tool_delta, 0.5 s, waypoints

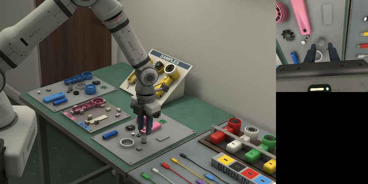R 46 881 1437, 0 100 0, 66 0 -75, 32. Base. Camera 942, 1 45 89, 100 -2 0

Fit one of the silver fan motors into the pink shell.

R500499526 B500500500
